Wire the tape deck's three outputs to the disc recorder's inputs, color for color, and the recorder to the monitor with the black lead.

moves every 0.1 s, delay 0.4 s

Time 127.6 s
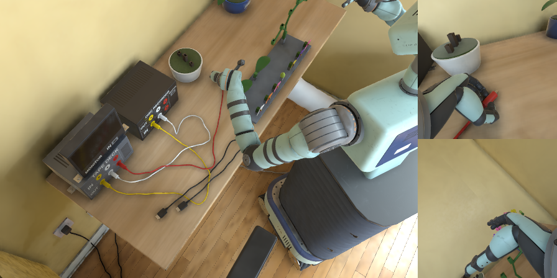C563 R610711498408488463466481592081t513490603i518589604m503590605e711757456 L515792469537584541589482457007t515475591i515447591m505464562e539769370

Lt501491496i501505496m500500497
Lt501491496i501506497
L501498500t500492497i501508497m500500497
L500495499t501493498m500500497
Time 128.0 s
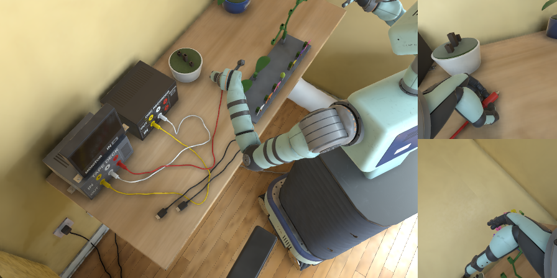C563 R610711498408488463466481592081t513490603i518589604m503590605e711757456 L515792469537584541589482457006t514476591i515450591m505464562e539769370

L500489499500500499500t501495499i501507497
L501480499t501497499i501504498m500500497
L501477500t501498499i501503498
L500479500m500500497
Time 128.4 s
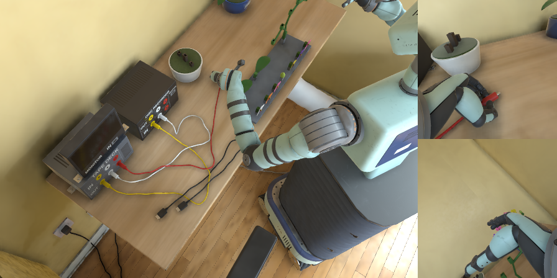C563 R610711498408488463466481592081t513490603i518589604m503590605e711757456 L515792469537584541588482457003t514472589i515451591m505464559e539769371

L500485499
L500493499t500496499i500504498m500499498
hold
hold
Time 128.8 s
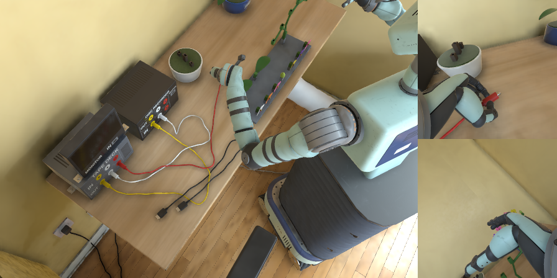C563 R610711498408488463466481592081t513490603i518589604m503590605e711757456 L515785469538583541588481457003t515473590i516451591m506464556e538769372

hold
L499496496500498501500
L496492492500495501500
L492487487500491501500
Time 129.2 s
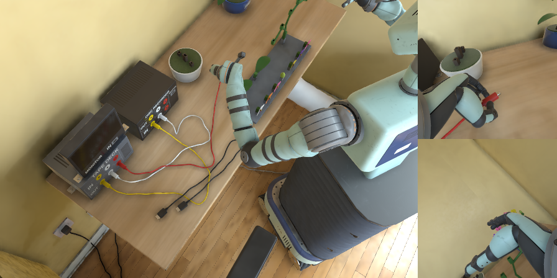C563 R610711498408488463466481592081t513490603i518589604m503590605e711757456 L515782469538583541588481457004t514473590i515451591m505463553e537768373

L488483482500488502500
L485480478499485503500t502496499i501505498
L483479475499482503500t502495499i501506498
L482482474499481503500t502494498i501507497
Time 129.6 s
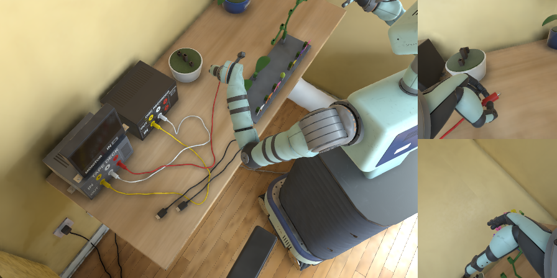C563 R610711498408488463466481592081t513490603i518589604m503590605e711757456 L513780467535584542591482462004t514473590i515451591m505463553e538768372

L482486474499481503500t501493497i501507496
L482490475498481503500t501492497i502508495
L481493475498481503500t501491497i502509495
L481496476498481503500
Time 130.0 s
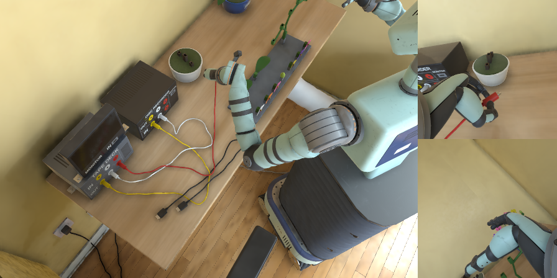C563 R610711498408488463466481592081t513490603i518589604m503590605e711757456 L506772457520585549598485485003t515473590i515451592m505463553e540769371

L481499476498481503500t502491496
L481502475497481503500i501510494
L482505475497481502500
L482508476497481502500e502501499
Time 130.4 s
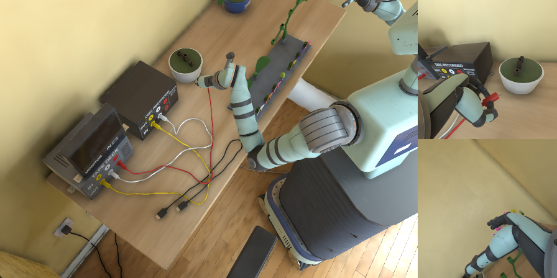C563 R610711498408488463466481592081t513490603i518589604m503590605e711757456 L497769446502586550598489514003t515473590i516452592m505463553e543771371

L481511476497481502500e500500497
L480515476497481502500t501492497i502508495e501500497
L481519477497481502500t501493498i502507496e501501498
L481520480497483502500t501492497i502508495e498500499
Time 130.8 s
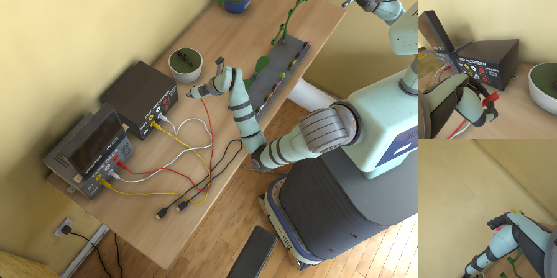C563 R610711498408488463466481592081t513490603i518589604m503590605e711757456 L488771436486588546591493542003t515473590i515452592m505463553e546772371

L481518483498485501500t501491496i501509494e496498502
L482514490499488501500i501510494
L484510496499492501500
L489505500
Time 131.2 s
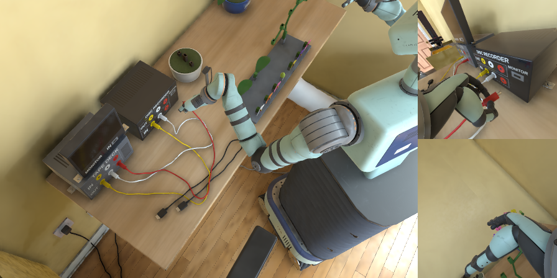C563 R610711498408489463466481592081t513490603i518589604m503590605e711757456 L478779426472589535575498566003t515473591i516452592m505463553e546773370

L493500502500499500500t501492497i501508495
Lt501495498i500506496m500499499
Lt501496499i500505497
hold
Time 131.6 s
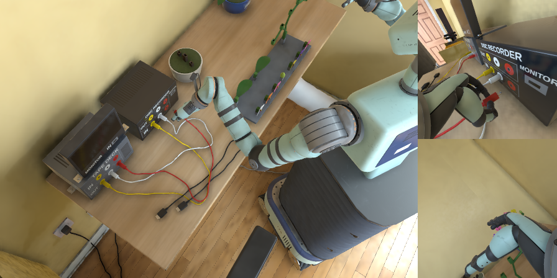C563 R610711498408489463466481592081t513490603i518589604m503590605e711757456 L470785422466589529564500577003t515473590i516452592m505463553e544771371

Lm500501501
L500499500
L496499502499501500500
L493499504499501499500
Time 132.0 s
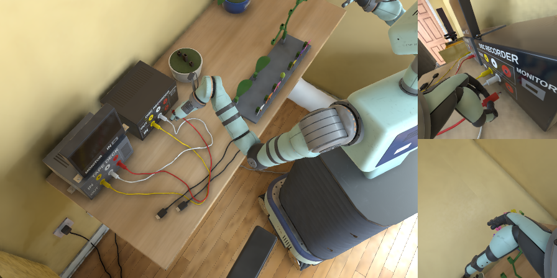C563 R610711498408489463466481592081t513490603i518589604m503590605e711757456 L469785423465589529564500577004t515473591i515452592m505462552e543771372

L493499504499501499500
L494498504
L496498503
L497498502
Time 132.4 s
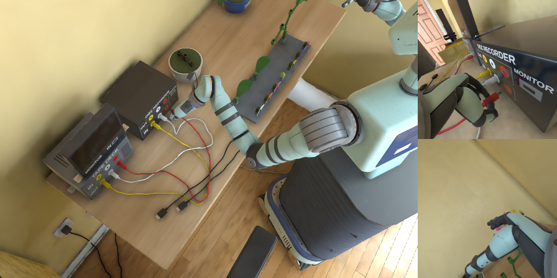C563 R610711498408488463466481592081t513490603i518589604m503590605e711757456 L468785423466590528564501577003t515473591i515452592m505463553e542770373

L497498502
L497498502
L498499501
L498499501t502495498i501506497
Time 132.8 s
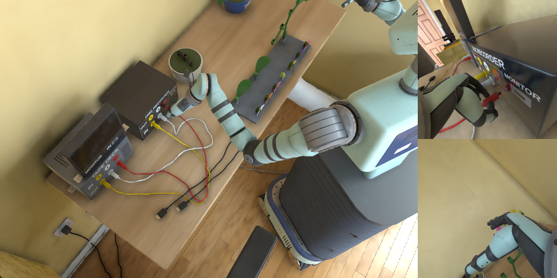C563 R610711498408489463466481592081t513490603i518589604m503590605e711757456 L465785425467590528565501576003t515473591i515452592m505463553e540769375

L498499501t502494497i501507496
Lt503493497m500499499
Lt503492497i502508495
Lt503491497i502509495
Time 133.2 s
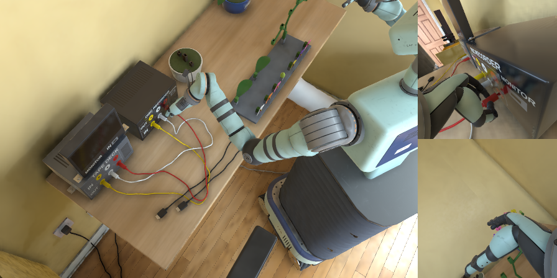C563 R610711498408488463466481592081t513490603i518589604m503590605e711757456 L464785426467590528565501576003t514473591i515452592m505463553e539768376

Lt503488495i503512493
Lt504482491i504517488m500501501
Lt504479488i505519485
L499499502
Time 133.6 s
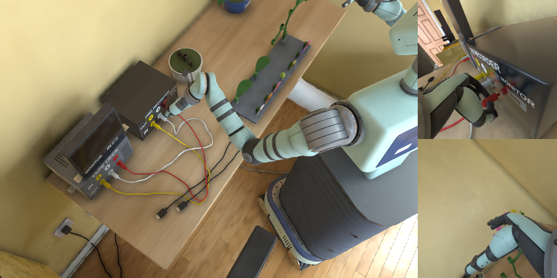C563 R610711498408488463466481592081t513490603i518589604m503590605e711757456 L464785426467590528565501576004t514473590i515452592m505462553e539768376

L499498503i505520485
L499498504m500499499
L498498505
L497498505
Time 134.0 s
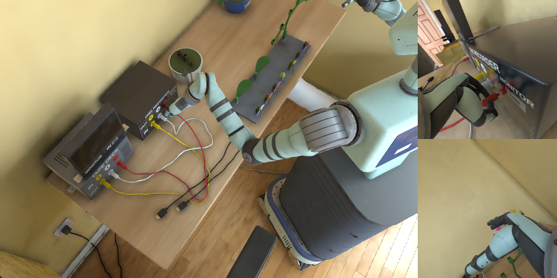C563 R610711498408488463466481592081t513490603i518589604m503590605e711757456 L464785426467590528565501576002t515472590i515451592m505463553e538768376

L496498505
L495499506
L496499505
L496498505t503480487
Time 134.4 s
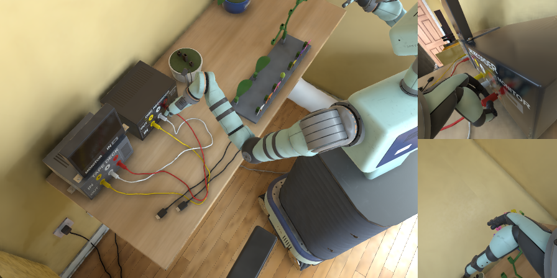C563 R610711497408489463466481592081t513490603i518589604m503590605e711757456 L464785427467590527564501576002t514471590i515451592m505462553e538767377

L495498506
hold
L495499505
Le494497500
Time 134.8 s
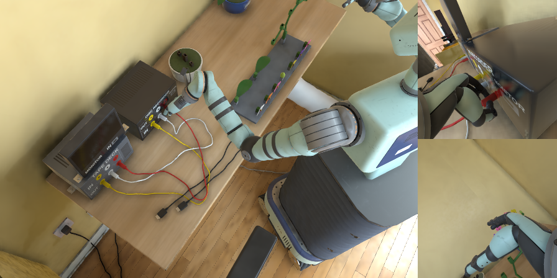C563 R611711497408488463466481592081t513490603i518589604m503590605e711757456 L463785428467590527564501577002t514471590i515451592m505462553e537767378

hold
hold
L498499502t504485491i504517489
L500499500t501495498i501506497
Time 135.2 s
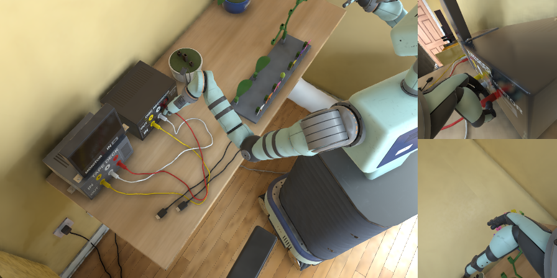C563 R611711497408488463466481592081t513490603i518589604m503590605e711757456 L462785428466590527564501577002t512471590i515450593m505462553e537766378

L500499499t500501500i500499500
Lt500501500
L501500499t500502500i500498500
L501499499t500503500i500498500
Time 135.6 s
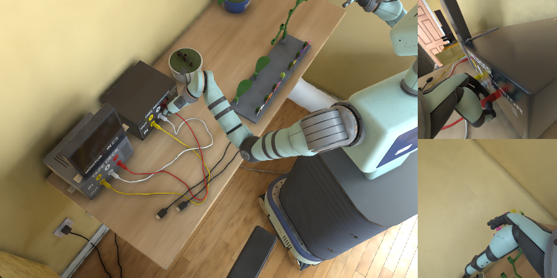C563 R610711498408488463466481592081t513490603i518589604m503590605e711757456 L462785428466590527564501577002t512471590i515451593m505462553e536766377

L502496498t500506501i499493499m500501501
L503493497t501511501i499489498m500501505
L507488494t501507501i499492499
L512482492t502504500m500500505
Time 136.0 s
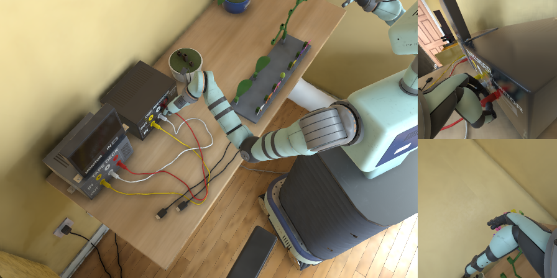C563 R610711498408488463466481592081t513490603i518589604m503590605e711757456 L463785428467590528565501576005t512473590i515448593m505462553e537767377

L518480488m500500505
L521480485i500501500m500500504e513507498
L518484487m500500503e511505498
L512489491e508503500
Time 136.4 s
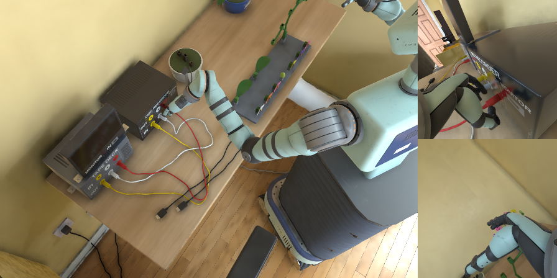C563 R610711498408489463466481592081t513490603i518589604m503590605e711757456 L465781426467590528565501576018t513482591i514439591m505463557e538768377

L506495495m500500501
L502498498
hold
hold
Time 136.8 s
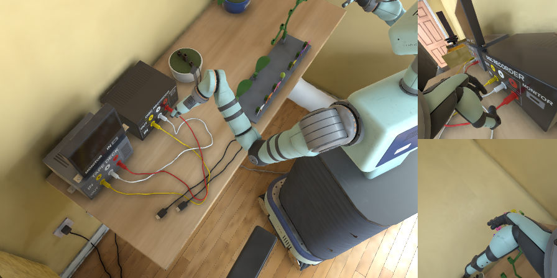C563 R610711498408488463466481592081t513490603i518589604m503590605e711757456 L472774421467590528565500576018t514482591i514439591m505463561e544771376

L502495495500498500500t500503500i500497500
L503490489501495500500t499504500i499496500
L504484481501492501500
L505477475501489502500i500498500
L506472468501486503500
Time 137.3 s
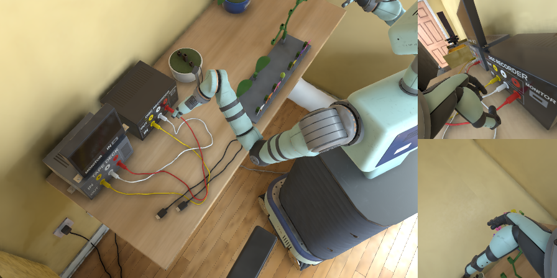C563 R610711498408488463466481592081t513490603i518589604m503590605e711757456 L473774420467590528565501576018t514482591i514440591m505463562e545771376

L507469464501484503500e504498513
L506471462501482502500e500497513
L505475462501482502500e501496515
L504481463500482503500e502496514
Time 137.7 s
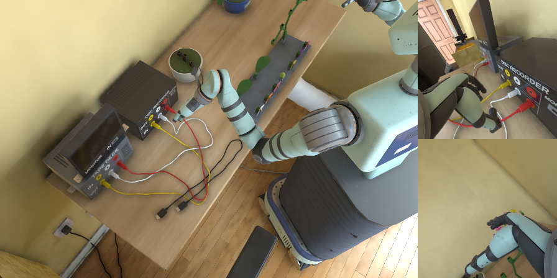C563 R610711498408488463466481592081t513490603i518589604m503590605e711757456 L475767413462589525556500583024t513486591i513436591m505463562e548771379

L502486464500482503500e501497510
L501491464500482503500e499497507
L500495464499481503500
L499498465499481503500
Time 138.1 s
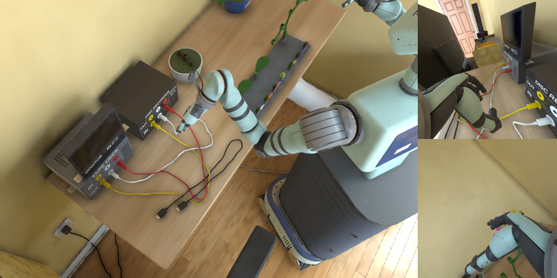C563 R610711498408488463466481592081t513490603i518589604m503590605e711757456 L477755396454587517533499594024t513486591i514435591m505463562e550770384

L498501466500482503500e497499500
L497505466499482503500
L496509467499482503500
L495513467499482504500e498501496
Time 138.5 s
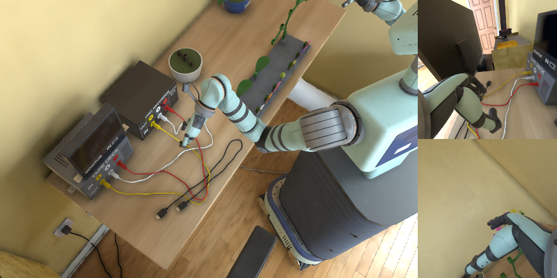C563 R610711498408488463466481592081t513490603i518589604m503590605e711757456 L477751380448585503506500600024t513486591i514435591m505463562e549769387

L495516467499482503500
L494521469498482503500
L492526470498482503500
L491532470499483503500
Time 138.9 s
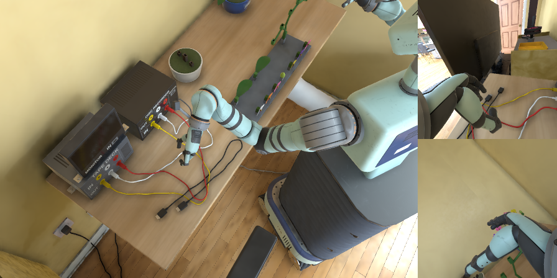C563 R610711498408488463466481592081t513490603i518589604m503590605e711757456 L475754365445583488479500598024t513486591i514435591m505463562e548769386

L490535472499483503500e494498497
L491532475498485502500e491496500
L492528479499488502500e490494502
L494520485499491502500e491495504
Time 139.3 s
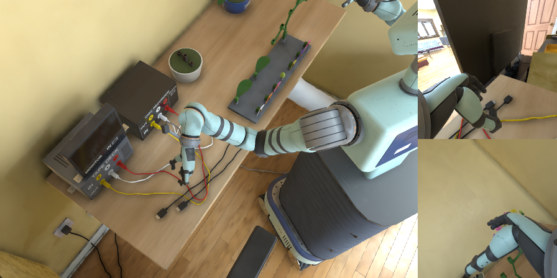C563 R610711498408489463466481592081t513490603i518589604m503590605e711757456 L472764351447580471453501588024t513486591i514435591m505463562e546770383

L497511491499494501500e493496503
L500504496
hold
L501499499
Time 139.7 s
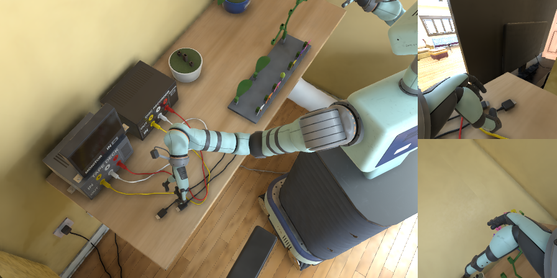C563 R610711498408489463466481592081t513490603i518589604m503590605e711757456 L467779339453577458434500575024t513486591i514435591m505463562e543768383

hold
L500499499
L497503495e496497502
L493508491e493495502
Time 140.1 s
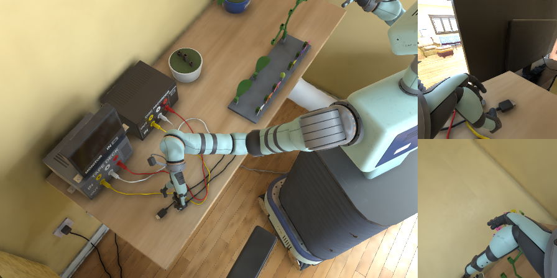C563 R610711498408489463466481592081t513490603i518589604m503590605e711757456 L467782337454577455430500571024t513486591i514435591m505463562e541767383

L489512487501500500500e490495499
L488516485e489496494
L491515489
L495511493
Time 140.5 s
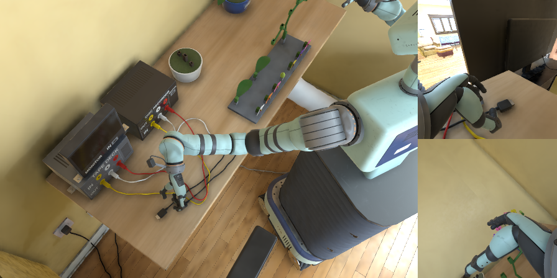C563 R610711498408489463466481592081t513490603i518589604m503590605e711757456 L465784335454577455430500571024t513486591i514435591m505463562e541767383

L498508496
L500505498500500501500
hold
hold
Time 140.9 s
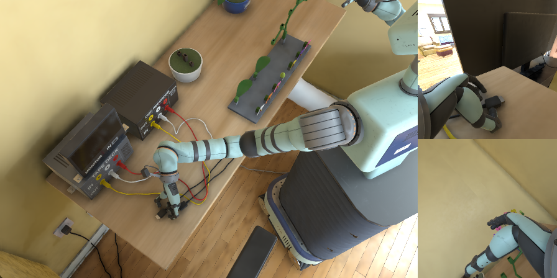C563 R610711498408489463466481592081t513490603i518589604m503590605e711757456 L461791330455577455430500571024t513486591i514435591m505463562e536765381

Lm500501501
Li499500500
Lt501497500i500503500
Lt500495500i500505500
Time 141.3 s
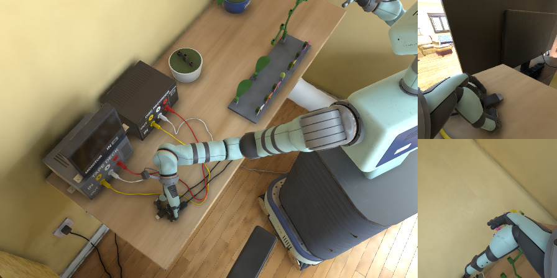C563 R610711498408489463466481592081t513490603i518589604m503590605e711757456 L460793330454577455430500571024t513486590i514436591m505464563e536765380

hold
Lt500497500i500505500
Li500505500
hold
Lt500497500i500505500
Lt500501500i501505500
hold
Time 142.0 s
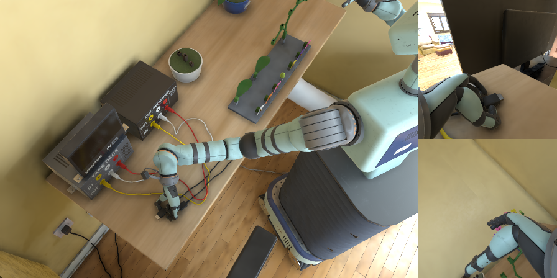C563 R610711498408488463466481592081t513490603i518589604m503590605e711757456 L460793330454577455430500571017t514482590i514441591m505464563e536765380

Li501505500
Li500505500
hold
Lt500499500i500500499
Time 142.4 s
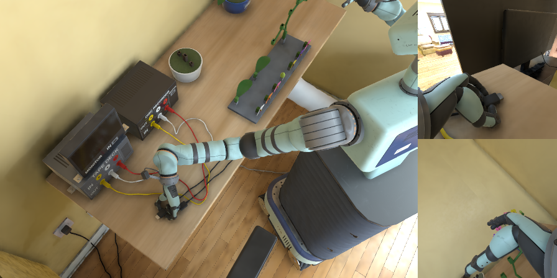C563 R610711498408489463466481592081t513490603i518589604m503590605e711757456 L460793330454577455430500571013t514481591i515446591m505464563e536765380

Lt500495499i501502498m500500498
Lt500492498i501506497m500500497
L500499499t500491497i501508496
Lt499495498i501506497m500500497
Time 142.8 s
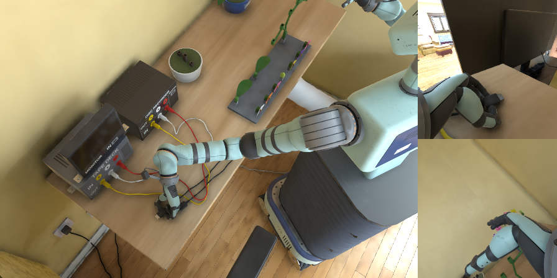C563 R610711498408489463466481592081t513490603i518589604m503590605e711757456 L460793330454577455430500571012t514482590i515451592m505464563e536765380

L500497499i501508496m500500497
L501493499t499495497i502509495
L501484499t500496497m500500497
L501478499t499500498i501506497
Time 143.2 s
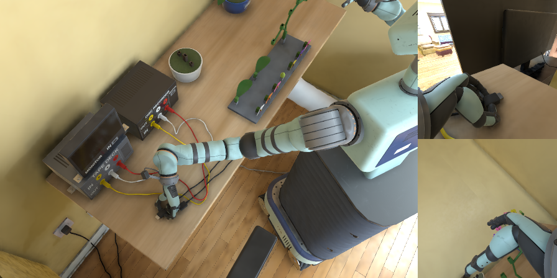C563 R610711498408489463466481592081t513490603i518589604m503590605e711757456 L460793330454577455430500571010t515479591i515450592m506464560e536765380

L501478499i501505497m500500497
L501482500t499500499i501506497
L500489500m500499498
hold
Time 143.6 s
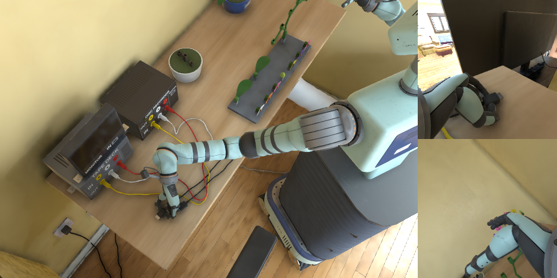C563 R610711498408489463466481592081t513490603i518589604m503590605e711757456 L460790330454577455430500571009t515478591i515449592m506464557e536765381

hold
hold
L500497501500502500500
L499495504500505500500
